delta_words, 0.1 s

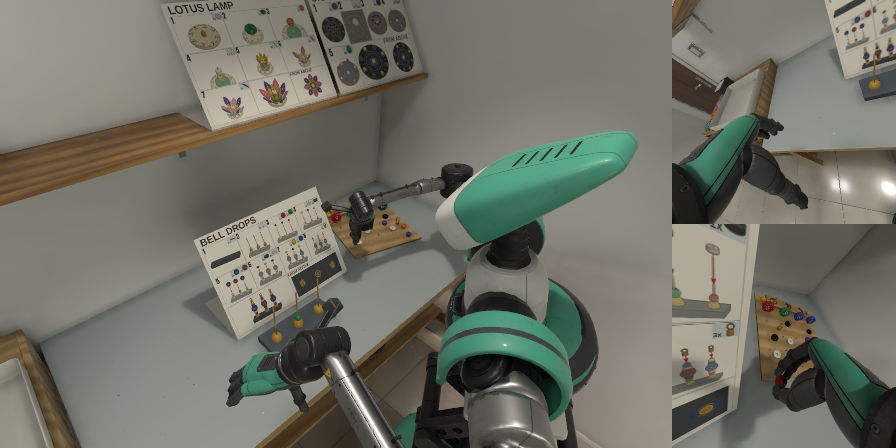R 67 775 1051, -2 100 1, 13 -1 99, 13, tips 15 32 124, 24 58 125, 6 61 125, -10 43 56, -22 41 51. L -111 652 411, 1 100 -1, 95 -1 -31, 96, tips 15 12 123, 21 -106 124, 4 -106 125, -13 -107 122, -28 -104 102. Base. Camera 883, 0 56 83, 100 0 0

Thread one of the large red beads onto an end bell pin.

R left 28 up 14 near 46 ccw 8 close 12t501511497i499495499m500495498r500500500l501499501 L right 0
